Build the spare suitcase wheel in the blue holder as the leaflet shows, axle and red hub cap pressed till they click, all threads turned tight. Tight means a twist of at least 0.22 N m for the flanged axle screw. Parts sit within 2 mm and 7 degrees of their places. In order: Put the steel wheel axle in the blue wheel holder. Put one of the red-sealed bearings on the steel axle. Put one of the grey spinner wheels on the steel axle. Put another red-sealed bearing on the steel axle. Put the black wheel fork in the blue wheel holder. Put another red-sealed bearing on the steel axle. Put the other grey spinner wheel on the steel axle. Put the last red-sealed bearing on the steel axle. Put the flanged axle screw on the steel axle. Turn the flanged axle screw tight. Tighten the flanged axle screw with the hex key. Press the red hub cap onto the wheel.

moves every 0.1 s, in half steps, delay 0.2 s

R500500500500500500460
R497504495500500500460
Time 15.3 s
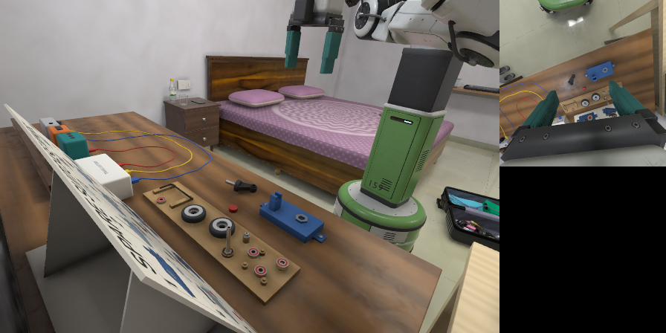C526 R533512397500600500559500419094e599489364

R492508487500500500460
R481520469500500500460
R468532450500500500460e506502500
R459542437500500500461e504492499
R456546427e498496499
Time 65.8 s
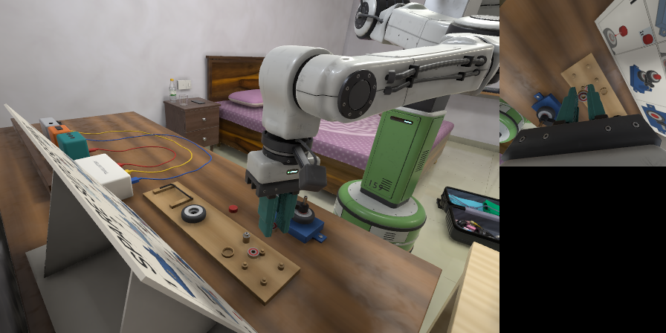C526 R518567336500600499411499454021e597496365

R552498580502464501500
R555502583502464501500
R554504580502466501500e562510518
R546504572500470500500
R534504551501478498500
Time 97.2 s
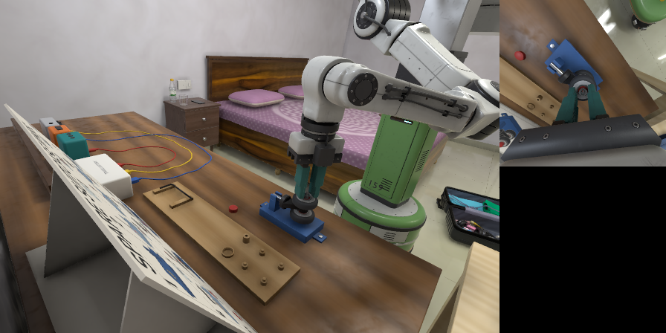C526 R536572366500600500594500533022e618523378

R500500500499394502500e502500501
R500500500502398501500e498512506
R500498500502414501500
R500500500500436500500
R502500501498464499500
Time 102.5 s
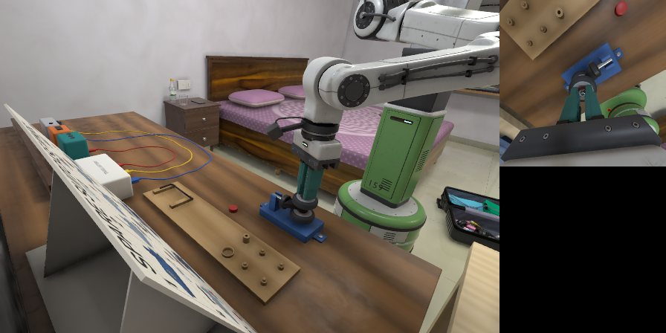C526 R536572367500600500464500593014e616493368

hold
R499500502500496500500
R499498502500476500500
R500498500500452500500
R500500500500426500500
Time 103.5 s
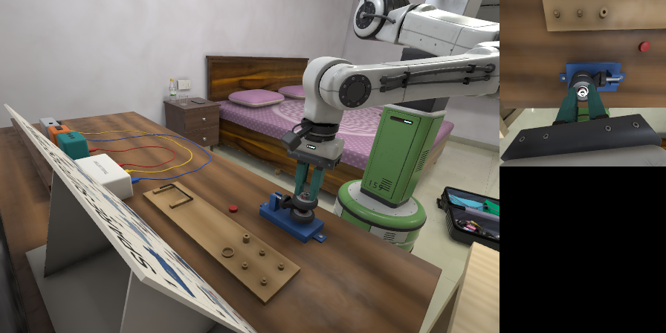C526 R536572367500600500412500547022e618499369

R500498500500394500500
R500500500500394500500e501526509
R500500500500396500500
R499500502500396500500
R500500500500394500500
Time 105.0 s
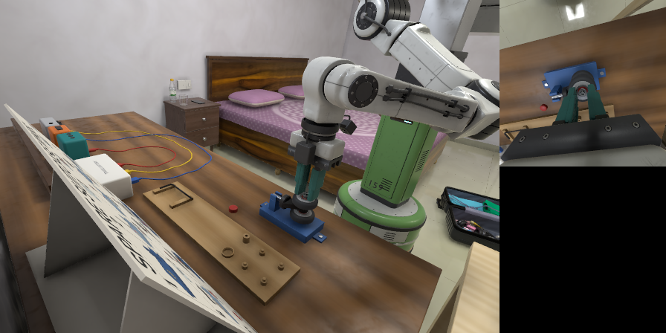C526 R536572367500600500577500436022e618523378

R500500500500394500500e501494496
R500498500500394500500e501496498
R499500502500396500500e502500501
R500500500500396500500e501504503
R500500500500394500500e502502501
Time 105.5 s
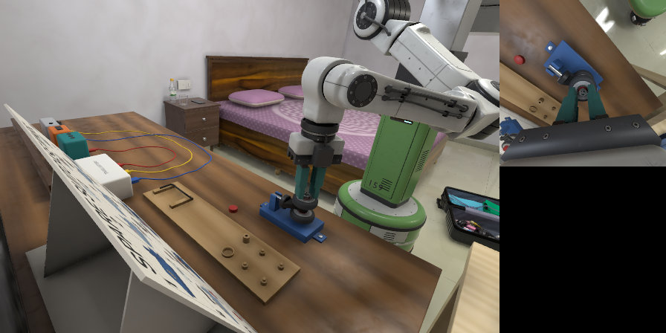C526 R536572367500600500596500527022e618523378

R500498500499394502500e501504503
R499498502499398502500
R500500500500416500500e493528515
R500500500500436500500
R502498501500464500500
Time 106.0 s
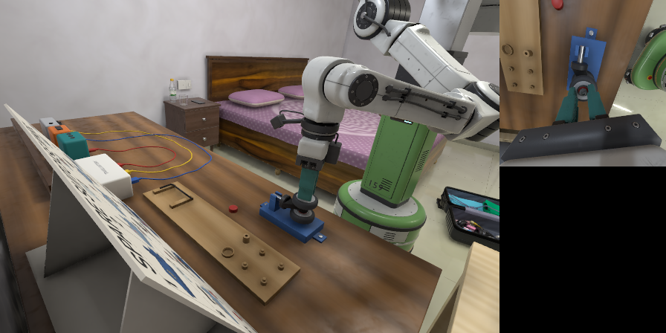C526 R536572367500600500532500595022e617525380

hold
R500500500
hold
hold
hold
R500500500500500500478
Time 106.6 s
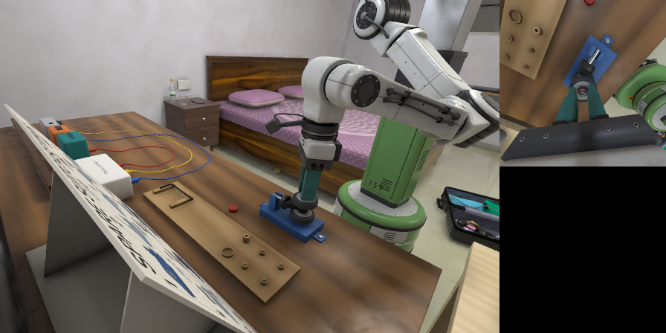C526 R536572367500600500502500600022e616528382

hold
hold
hold
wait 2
R500498500500512500500
R500498500500536500500e506480489
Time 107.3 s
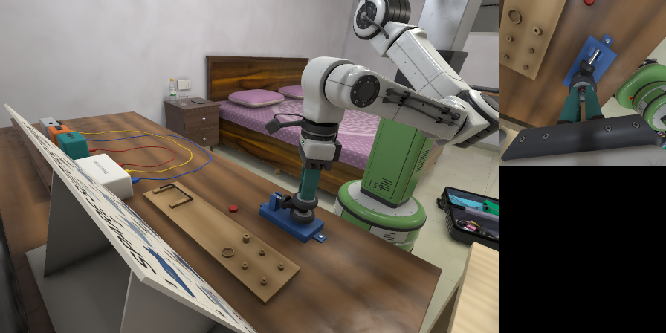C526 R536572367500600500502500600014e616528382

R500498500500562500500
R500498500500586500500
R500498500500600500500e509460480
R500498500500604500500
R500498500500604500500
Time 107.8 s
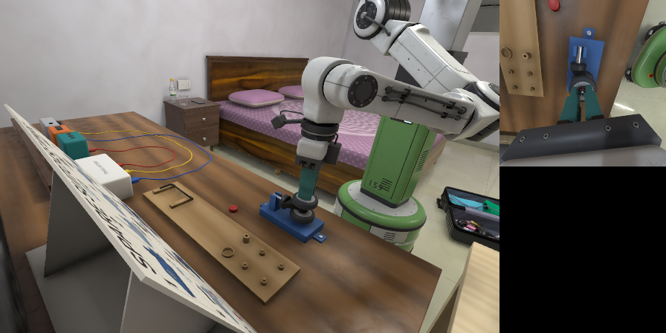C526 R536572367500600500552500585014e617524379

R500498500500604500500e503464484
R500498500500604500500
R500498500500606500500e501460484
R500498500500606500500
R500498500500604500500
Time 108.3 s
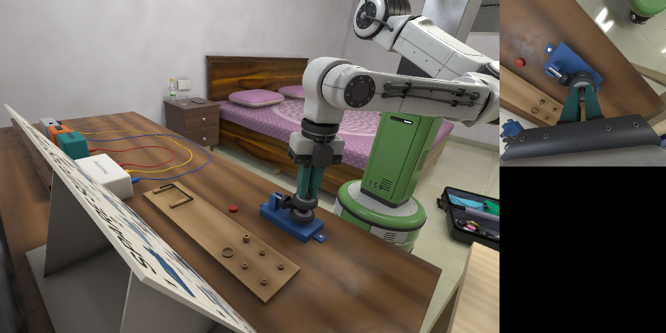C526 R536572367500600500600500505014e619514374

R500498500500604500500e497468489
R500498500498604499500
R500498500498604499500
R498498499500606500500e495472490
R498498499500606500500
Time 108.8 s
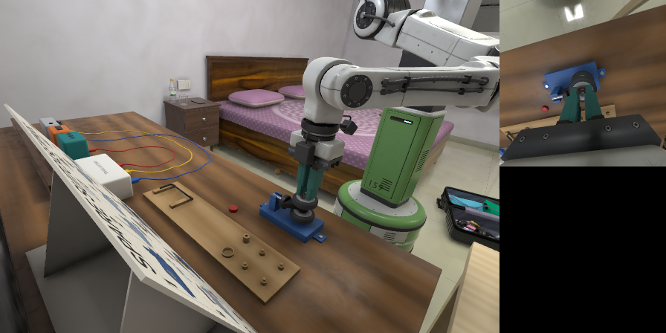C526 R536572367500600500560500420014e619505371

R500498500500604500500e497468491
R500498500500604500500
R500498500500606500500
R498498499500604500500
R500498500500604500500e496476494
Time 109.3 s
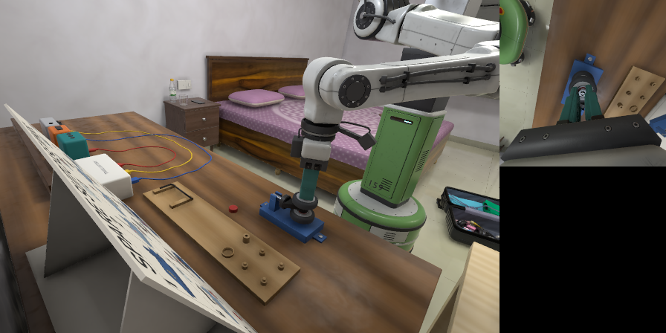C526 R536572367500600500459500409014e617497369

R500498500499606502500
R500498500499606502500e503508503
R500498500500604500500
R500498500500604500500
R499498502500604500500
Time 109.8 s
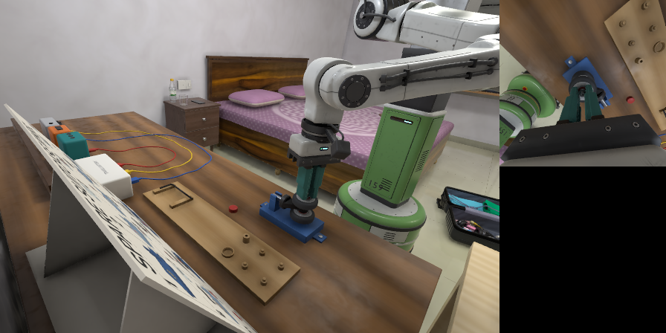C526 R536572367500600500404500474014e617495368

R499498502500604500500e502504501
R500498500500606500500
R500498500500606500500
R500498500500594500500
R500498500500574500500e502500501
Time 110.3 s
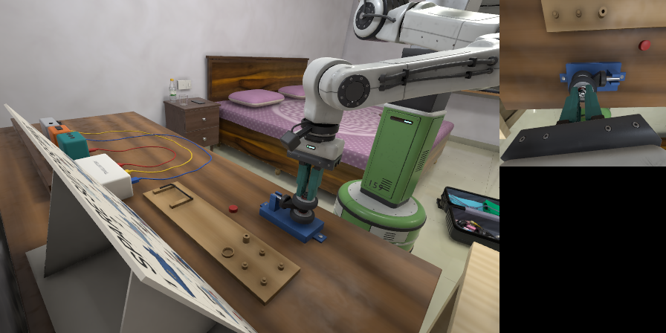C526 R536572367500600500424500565014e617494368

R500498500500550500510
R500498500500522500508
hold
R500498500500500500500
hold
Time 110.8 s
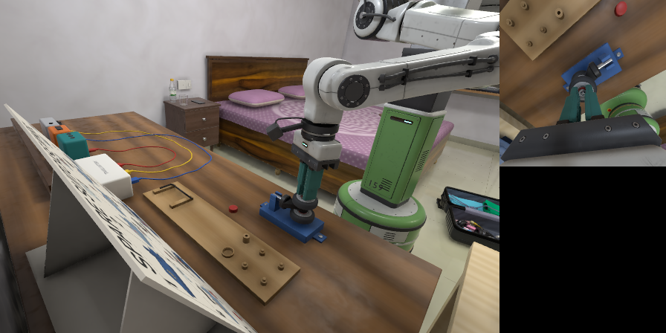C526 R536572367500600500463500593014e616493368

hold
R502500501500486500500
R502500501500464500500
R499500502500438500500
R499500502500414500500
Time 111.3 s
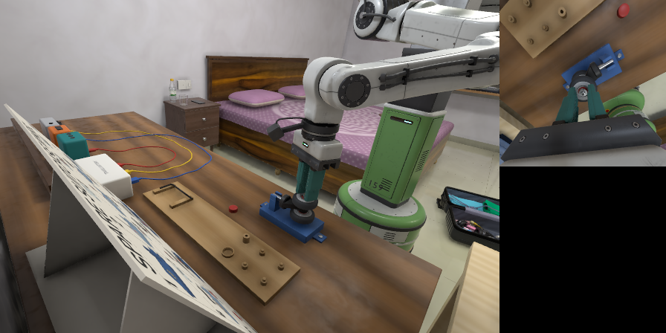C526 R536572367500600500456500590022e617493368

R500500500500400500500
R500500500500396500500
R500498500500396500500
R500498500500396500500e504524508
R500500500500394500500
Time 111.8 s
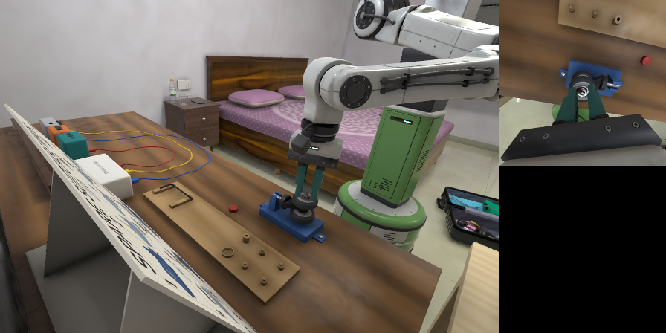C526 R536572367500600500404500527022e618499369

R500500500500394500500
R500500500500396500500e504522508
R500500500500396500500
R500500500498394499500
R500498500500394500500
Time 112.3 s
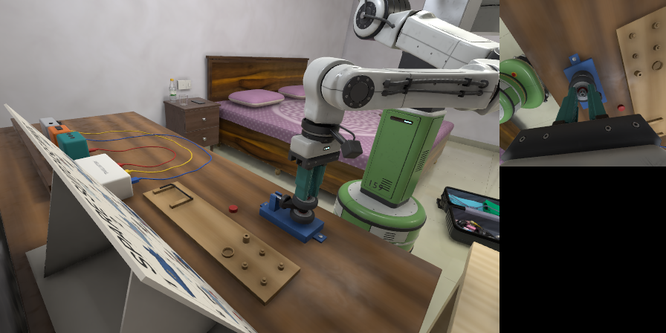C526 R536572367500600500423500436022e619506372

R499500502500396500500
R500500500500396500500e496530511
R500500500500396500500
R500498500500394500500
R499500502500394500500
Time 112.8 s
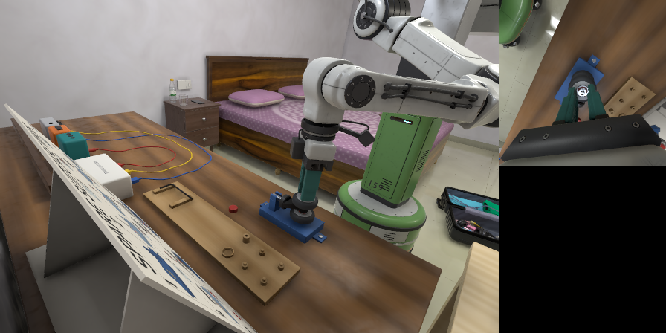C526 R536572366500600500510500401022e619515375

R500500500500396500500e495534517
R500500500500396500500e498512506
R500500500500396500500e499502502
R502500501502396501500e501494498
R500498500502394501500e499504502
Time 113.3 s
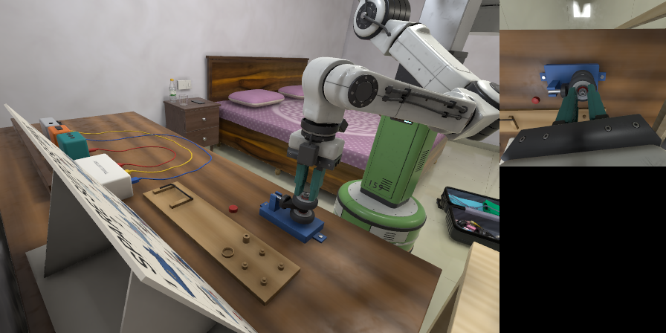C526 R536572367500600499588500453022e618523379

R500498500500394500500e501500498
R499500502500396500500e499506502
R502500501500396500500e500498500
R500500500500394500500e501496498
R500498500500394500500e501496498
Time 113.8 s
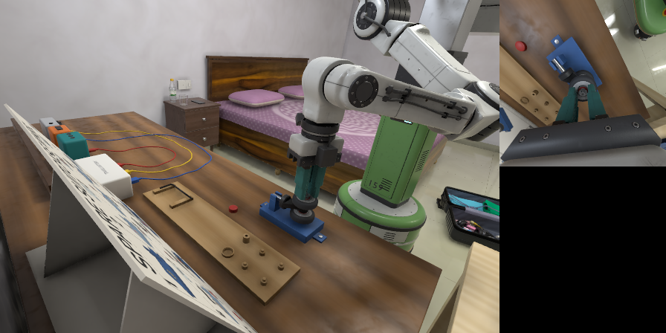C526 R536572367500600500589500546022e618524379

R499500502500396500500
R500500500500406500500e495528515
R500500500499424502500
R500498500500450500500
R500498500500478500500
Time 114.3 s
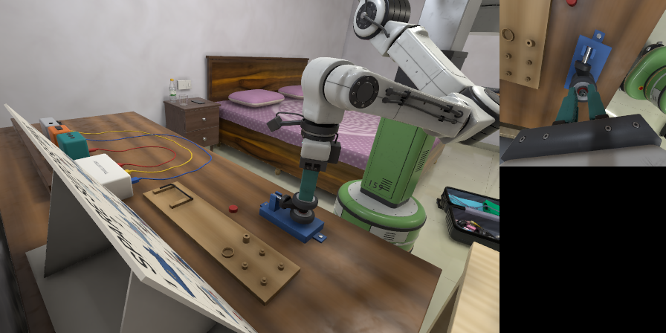C526 R536572367500600500517500599022e617526380

R500500500
hold
hold
R500500500500500500478
hold
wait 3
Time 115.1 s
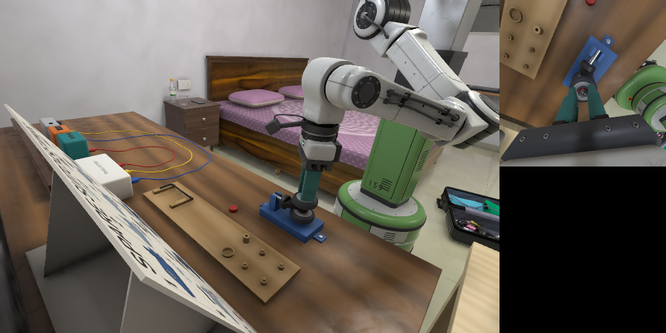C526 R536572367500600500501500600022e616529382

R500498500
hold
hold
R500498500500514500500
R500498500500536500500e506482489
R500498500498562499500
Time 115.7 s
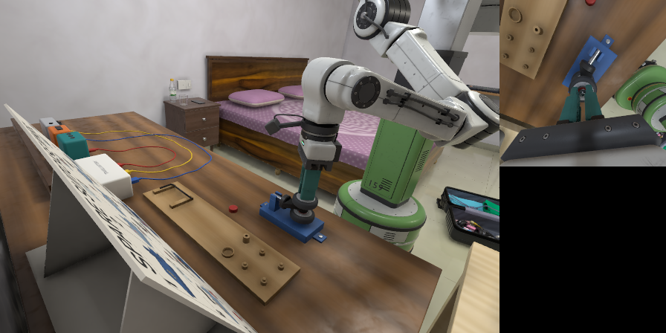C526 R536572367500600500501500600014e616529382

R500498500500586500500e508464482
R500498500500600500500
R500498500500604500500e506460481
R500498500500604500500
R500498500500604500500e504460482
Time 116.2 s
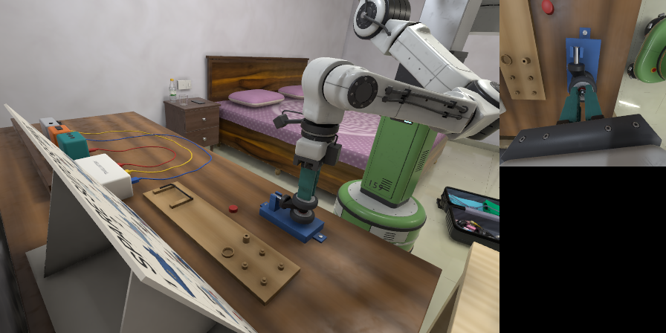C526 R536572367500600500559500581014e618522378

R500498500500604500500
R500498500500606500500
R500498500500606500500e500464485
R500498500500604500500
R500498500500604500500
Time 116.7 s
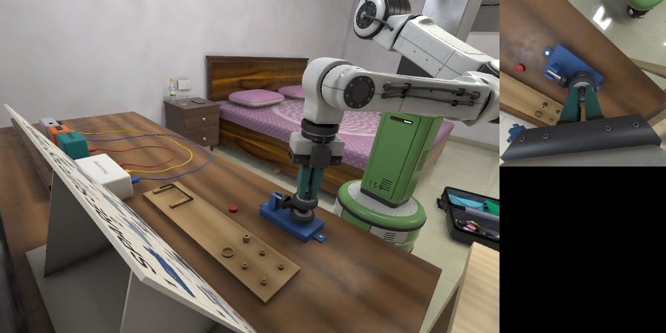C526 R536572367500600500599500487014e619510373

R500498500500604500500e497470489
R498498499500606500500
R498498499499606502500e499466489
R498498499499604502500
R500498500498604499500
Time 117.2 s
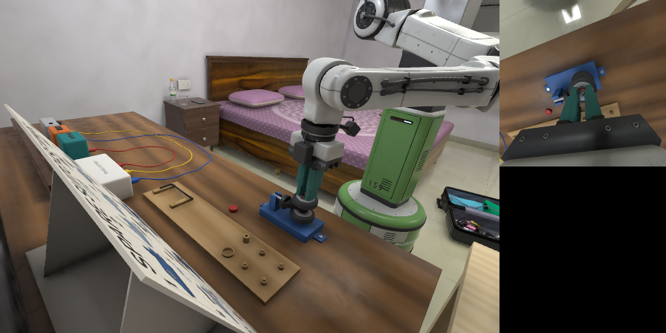C526 R536572367500600500544500410014e618502370

R500498500500606500500
R500498500500606500500e496472492
R498498499500604500500
R500498500500604500500
R500498500499604502500e497482497
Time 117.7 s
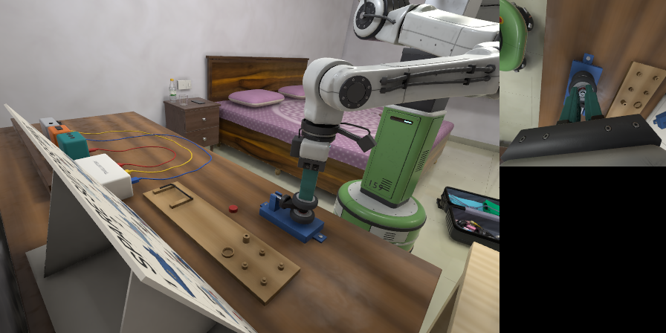C526 R536572367500600500451500413014e617496368

R500498500499606502500e502498501
R499498502500606500500e501510503
R499498502500604500500
R500498500500604500500
R500498500500606500500e502502501
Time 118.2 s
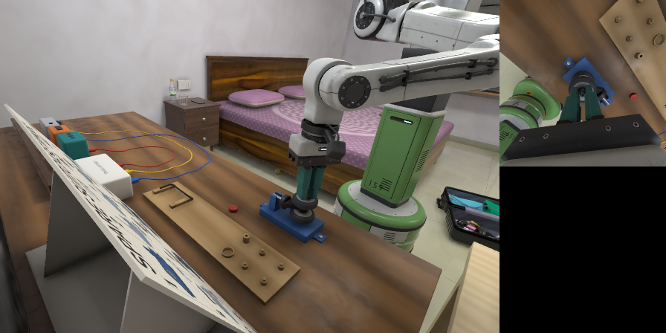C526 R536572367500600500400500492014e617494368

R500498500500606500500
R500498500500604500500
R500498500500594500500
R500498500500576500500
R500498500500550500510e503512503
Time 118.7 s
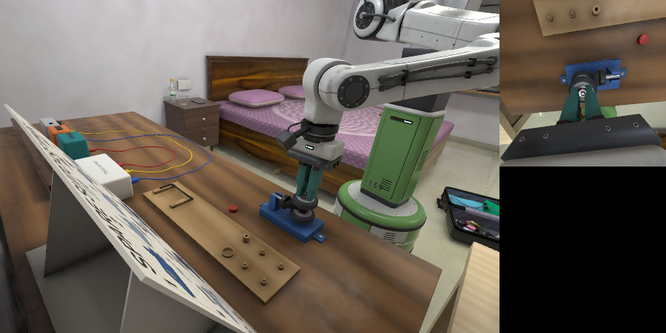C526 R536572367500600500430500571014e616494368

R500498500500522500508
hold
hold
hold
hold
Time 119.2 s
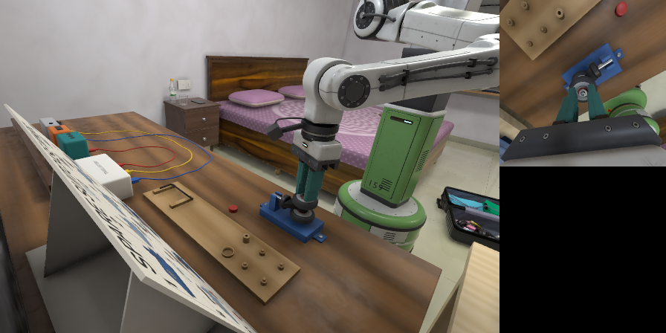C526 R536572367500600500463500593024e617494368

R500500500500488500500
R500500500500464500500
R502500501500438500500
R502500501500414500500
R499500502500400500500e503520505
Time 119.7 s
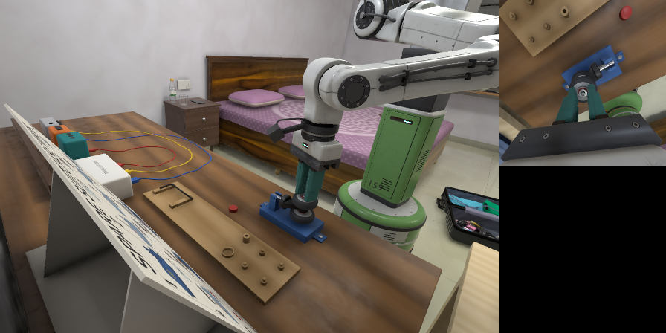C526 R536572367500600500452500588022e617495368

R499498502500396500500
R500498500500394500500
R500500500500394500500e502524507
R499500502500396500500
R500500500500396500500
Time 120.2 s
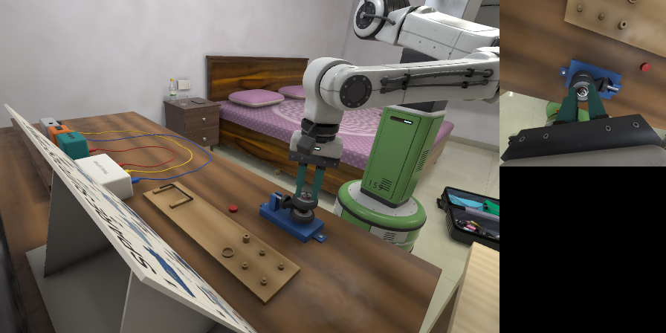C526 R536572367500600500401500517022e618501370

R500500500500394500500
R500498500500394500500e501524509
R500498500500396500500
R500500500500396500500
R500500500500396500500
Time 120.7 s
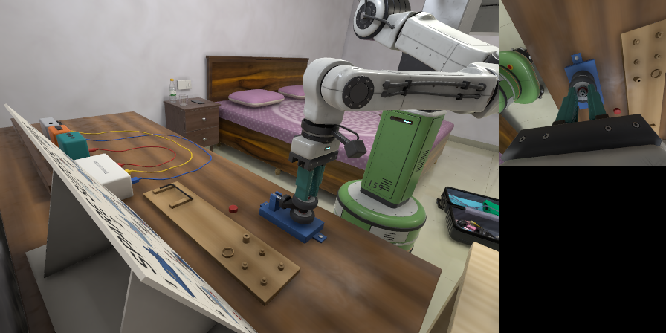C526 R536572367500600500431500428022e619509372

R499500502500396500500
R500500500500394500500e496530513
R500500500500394500500
R500498500500396500500
R500500500500396500500e493534515
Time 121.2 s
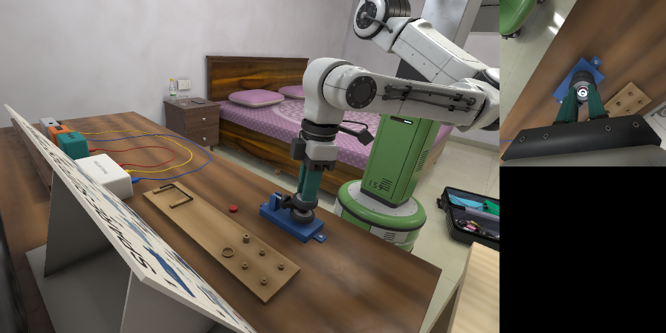C526 R536572367499600500521500402022e619518376

R500500500500394500500e497510503
R500500500500394500500e497506503
R500500500500396500500e498500499
R499500502502396501500e501496498
R502498501500396500500e501496498
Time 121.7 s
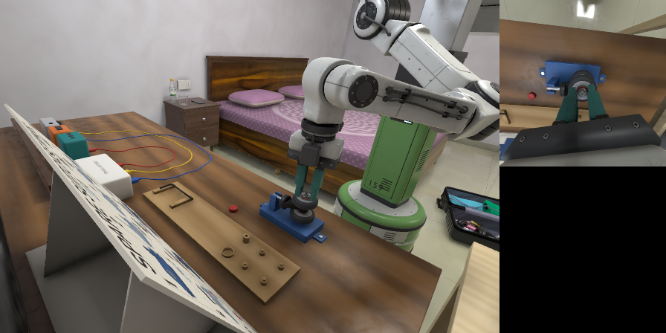C526 R536572367500600500596500472022e618524379

R500500500500394500500e499502502
R500500500500394500500e499504502
R500498500500396500500e501494496
R499498502500396500500e502502501
R499500502499396502500e496520511
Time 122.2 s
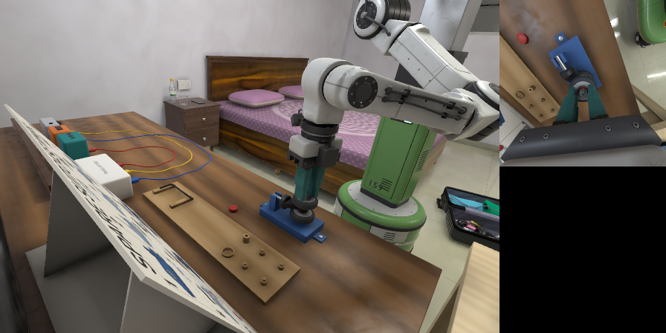C526 R536572367500600500583500556022e617524379

R500500500499406502500
R501500498500424500500
R500500500500450500500e495518509
R499500502500478500500
R502498501500494500500
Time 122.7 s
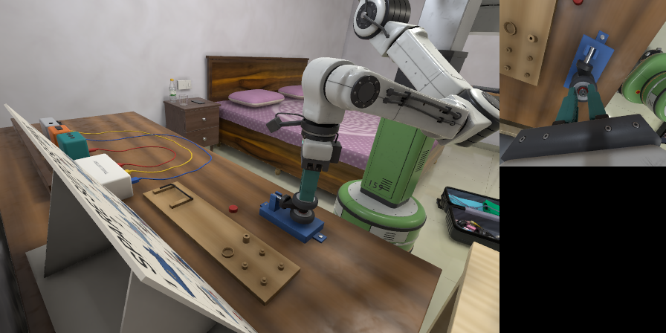C526 R536572367500600500510500599022e616529382

hold
hold
R500500500500502500478
hold
R500500500500500500500
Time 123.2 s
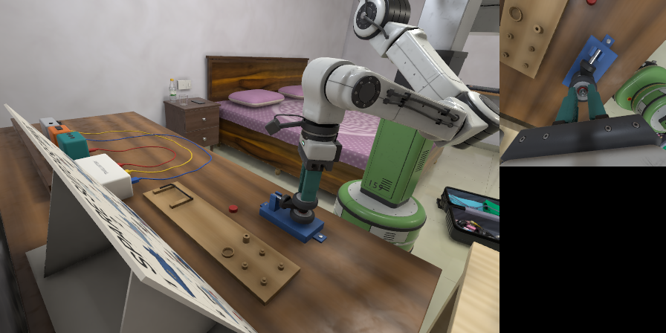C526 R536572367500600500500500600022e616529382

hold
hold
hold
R500498500500512500500
R500498500500536500500
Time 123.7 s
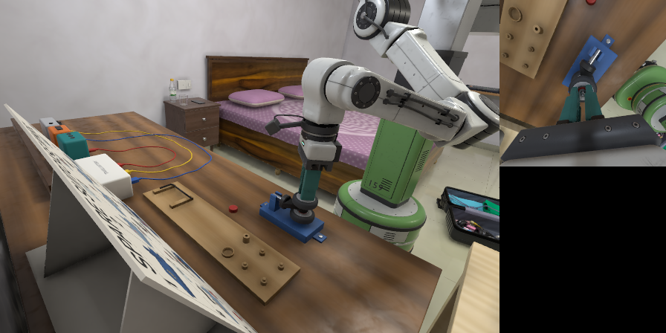C526 R536572367500600500500500600014e616529382

R500498500500562500500e507474485
R500498500500586500500
R500498500500600500500e509460480
R500498500500604500500
R500498500500604500500e504460480
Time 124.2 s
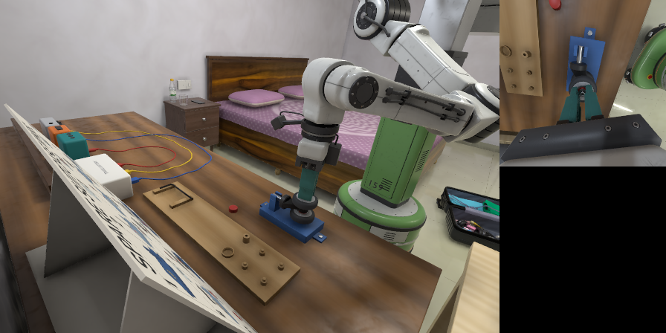C526 R536572367500600500550500586014e617525380

R500498500500606500500
R500498500500606500500e503462484
R500498500500604500500
R500498500500604500500e500464485
R500498500500606500500
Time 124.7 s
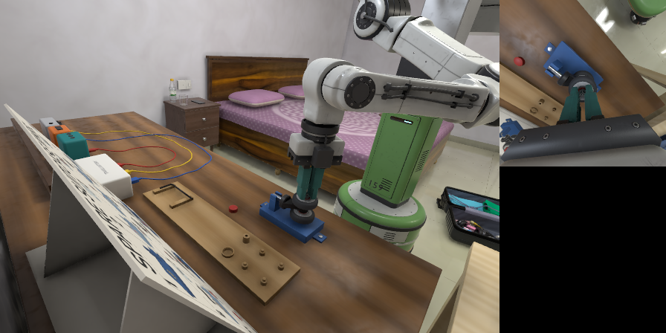C526 R536573367500600500600500507014e619515375

R500498500500606500500
R500498500498604499500e497468489
R500498500498604499500
R500498500500606500500e499466489
R500498500500606500500
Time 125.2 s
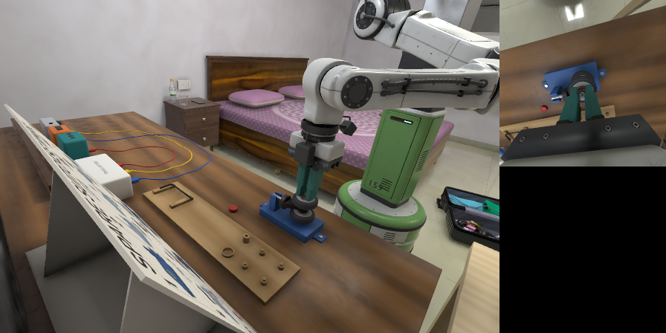C526 R536573367500600500562500421014e619506371

R500498500500604500500
R500498500500604500500e494472492
R500498500500606500500
R500498500500606500500
R500498500500604500500
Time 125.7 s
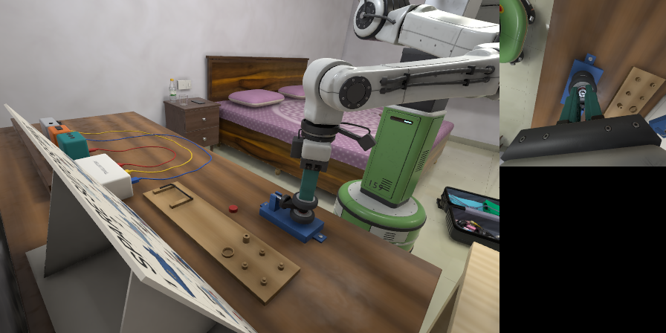C526 R536573367500600500460500408014e617497369

R500498500500604500500e494476494
R500498500500606500500e499490497
R500498500499606502500e503508503
R500498500499604502500
R500498500500604500500
